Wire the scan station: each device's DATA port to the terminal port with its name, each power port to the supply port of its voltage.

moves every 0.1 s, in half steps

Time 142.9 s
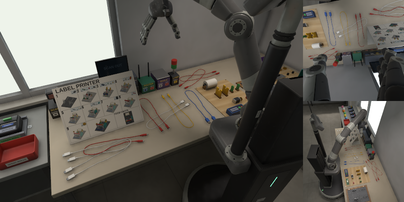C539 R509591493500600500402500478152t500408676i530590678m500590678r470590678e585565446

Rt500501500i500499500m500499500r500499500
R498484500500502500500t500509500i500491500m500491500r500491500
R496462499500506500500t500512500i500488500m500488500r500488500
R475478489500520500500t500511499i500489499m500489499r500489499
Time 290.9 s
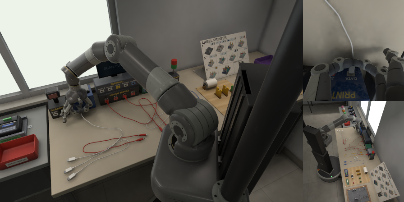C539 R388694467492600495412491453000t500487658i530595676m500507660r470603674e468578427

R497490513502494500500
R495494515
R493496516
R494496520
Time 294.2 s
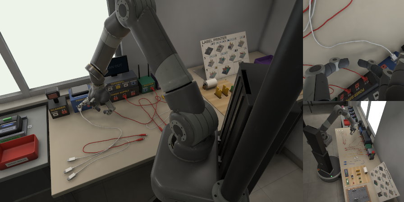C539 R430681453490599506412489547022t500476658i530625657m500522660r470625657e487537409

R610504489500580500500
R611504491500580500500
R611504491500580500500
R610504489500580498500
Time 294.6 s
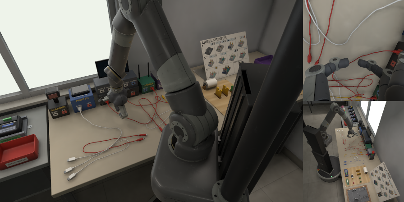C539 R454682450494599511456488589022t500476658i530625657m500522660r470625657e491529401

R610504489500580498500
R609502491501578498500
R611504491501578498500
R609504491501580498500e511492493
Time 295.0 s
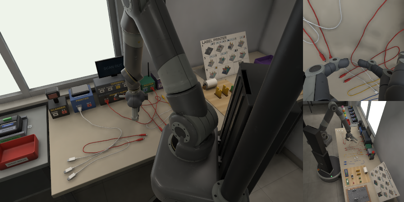C539 R479682448502599513516487598022t500476658i530625657m500522660r470625657e493526396

R611504491500580498500e510496500
R611504493500578498500e509498504
R609504493501578498500
R603506492501576498500
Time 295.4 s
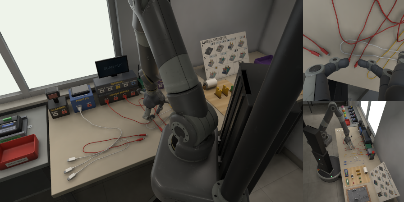C539 R504683446509599509570487570022t500476658i530625657m500522660r470625657e496525398

R572522493501558498500
R536536498500538498500
R512528499500518498500
hold
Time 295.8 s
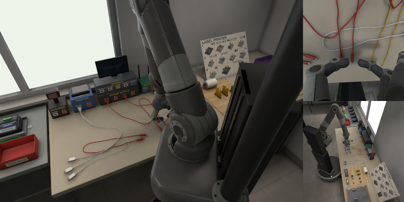C539 R514689445512599506589486544022t500476658i530625657m500522660r470625657e496529404

hold
hold
hold
R499500502
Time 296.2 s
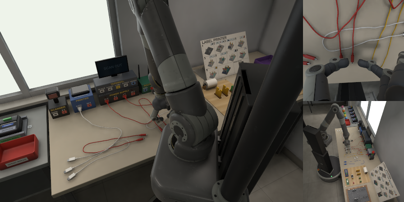C539 R514689445512599506589486544022t500476658i530625657m500522660r470625657e496529404

hold
hold
hold
R499522506t500502500m500498499
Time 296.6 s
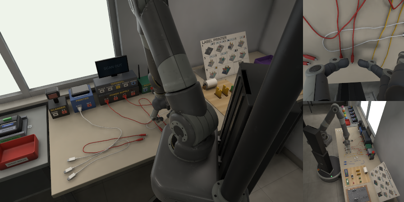C539 R514689445512599507589486544022t500476658i530625657m500522660r470625657e496529404

R498544511t500504499i500496503m500495498r500497502
R500548510t500501500i500499500m500499500r500499500
R501536506t500502499i500498501m500497499r500498501
R503528503t500502501i500503498m500499501r500502498
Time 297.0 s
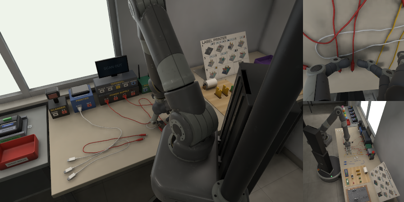C539 R514699447513599506589486544016t500479657i530622658m500519659r470623658e495536413

R502522501t500501500i500501500m500498500r500501500
R502512501t500503499i500496504m500495498r500498502
Rt500505498i500493506m500492496r500493506
Ri500492507r500493506
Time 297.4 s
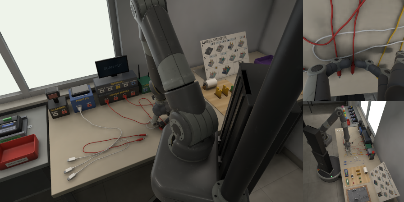C539 R515701447512599506589486544007t500482656i530620662m500513657r470620661e496538416

R502504500t500499502i500504496m500504503r500504497
Rm500506504
Rt500501502m500500503
Rt500504501m500496501
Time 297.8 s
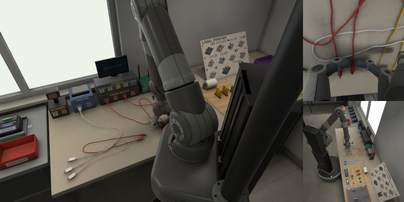C539 R515701447512599506589487544009t500482658i530624657m500515660r470624658e496538416

Rt500505500
Rt500505500m500495500
Rt500505500m500495500
Rm500495500
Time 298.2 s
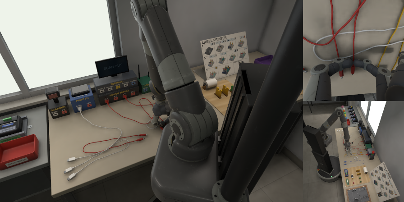C539 R514701447512599506589487544000t500487658i530625657m500509660r470624658e496538416

R502502500t500504500m500495500
Rt500504500m500495500
Rt500500499m500498499
Rt500503498i500498502m500495497r500499500
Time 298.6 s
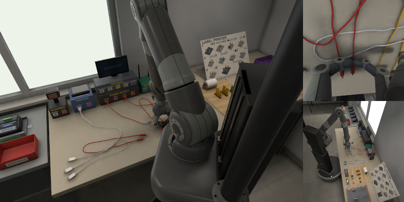C539 R515701447512599506589487544000t500487658i530625657m500507661r470624658e496538416

Rt500506497i500494505m500491495r500495504
R502498500t500507496i500493506m500490494r500492507
R500472498500496500500i500492506r500492506
R490448494500490500500i500492506r500494504
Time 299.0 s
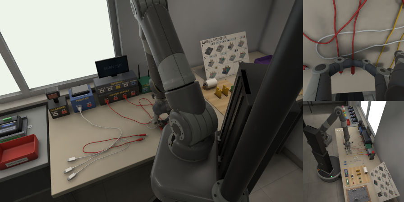C539 R514697447512599506588487546000t500488658i530617663m500507661r470613667e497536414

R461444482500472500500t500505498i500492506m500493496r500495504
R432454471500452498500t500505497i500492505m500492495r500493504
R418464464498444499500t500506497i500492505m500491495r500493504
R411470461498444500500t500506496i500492505m500490494
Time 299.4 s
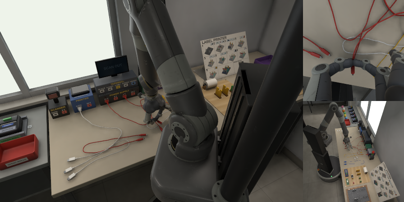C539 R499687441509599510566487574000t500488658i530607670m500507661r470605672e493527399

R411472461498444500500i500492505r500494503
R411470461498444500500i500492505r500494503
R411470461498442500500i500492504r500494503
R411470461498444500500r500495502
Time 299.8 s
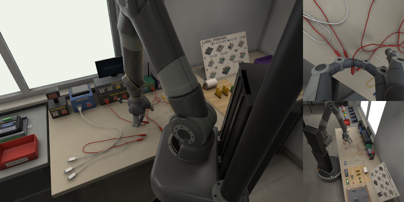C539 R479680432504599512528487595000t500488658i530598675m500507661r470599675e491523386

R411470461498444500500r500496502
R409472464498444500500i500498501r500497501
R410474468498442500500r500498501
R406478477497440503500
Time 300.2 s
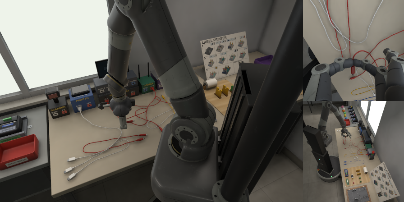C539 R459674425499599512483488598000t500488658i530595676m500507661r470595676e491520379

R403484488496440501500
R402492500498440500500
R401500515498442500500
R404508527498442500500e469532552
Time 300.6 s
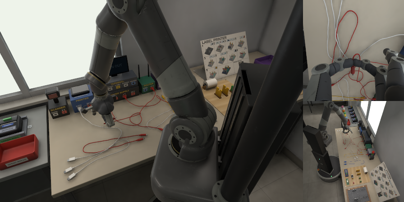C539 R436673426495599509441490580000t500488658i530595676m500507661r470595676e487523383

R403512535498442500500e468538557
R406514538500444500500e466542555
R406514538500444500500
R406512536500444500500
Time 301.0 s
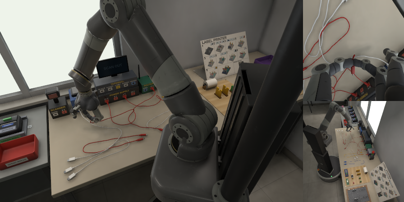C539 R415676434493600505412492547000t500488658i530595676m500507661r470595676e479533395

R406512538500446500500
R406514538500444502500
R406514536498444500500
R406514536500444500500
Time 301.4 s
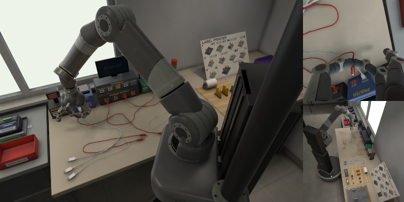C539 R394679442493600501400493506000t500488658i530595676m500507661r470595676e470547406

R406514536500444502500
R408514536500446502500
R420522537500452500500
R436534533500458500500
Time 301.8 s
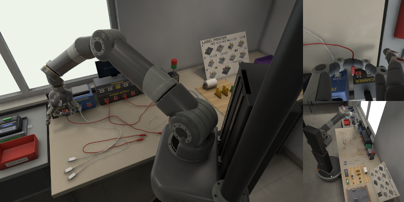C539 R376684450494600497406494467000t500488658i530595676m500507661r470595676e460567413

R459542526500472502500
R478544520503484503500
R490544519503490503500
R493542516500492502500t500506497m500491495
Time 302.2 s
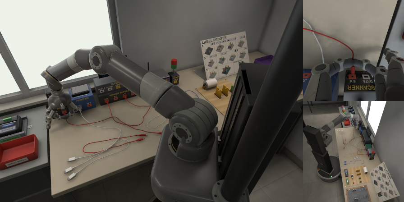C539 R371693455494600497411493455000t500488658i530595676m500507661r470595676e455582416

R496526511t500504498m500494496
R499508502t500503498i500504498m500495497r500504498
Ri500506497r500506497
Ri500507496r500507496
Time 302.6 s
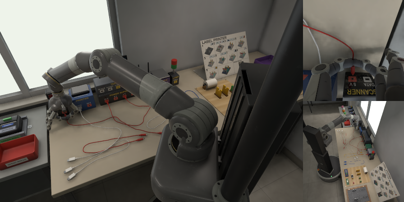C539 R371696455494600497411493454000t500488658i530599674m500507661r470599674e455586416

Ri500506497r500506497
hold
R499496504
R498496509i500501499r500502499
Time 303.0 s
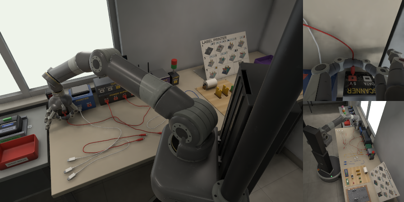C539 R371695456494600497411493454000t500488658i530604672m500507661r470604672e455586416

R496494509
R496494509
R496500507
R497506507
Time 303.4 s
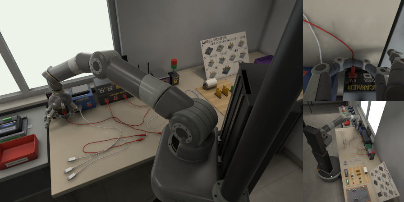C539 R370695458494600497411493454000t500488658i530604671m500507661r470605671e454588416

R497508507
R496504507
R496498507i500501500
R496494507502498501500t500504498i500499501m500493496r500499501
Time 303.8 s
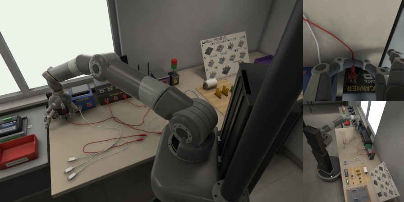C539 R369696458494600496411493454000t500488658i530605671m500507661r470605671e454591416

R495492505504496501500t500505497i500496502r500496502
R495490505504496501500i500494503m500492495r500494503
R493488506505496503500t500506497i500493503m500491495
R494488510t500506496i500495503m500490494r500494503
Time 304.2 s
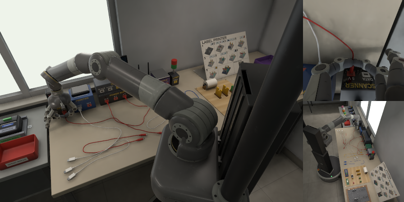C539 R368694458493600499413493451000t500487659i530598674m500507661r470599674e454588416

R495490514i500496502
R493496516t500507496
R492496518i500498501r500498501
R493496522
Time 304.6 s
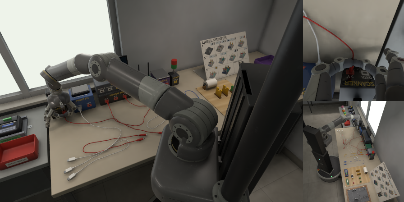C539 R367693459493600498413493451000t500487659i530595676m500507661r470596676e453590416

R494496526
R493494524
R492492529
R492492529
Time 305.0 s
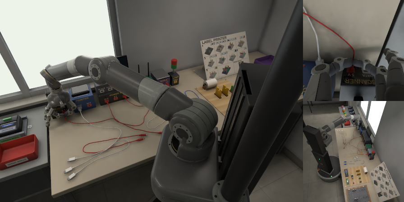C539 R367694461493600498413493452000t500486660i530595676m500508661r470595676e453593416

R492492527
hold
R499502502500500500500
hold
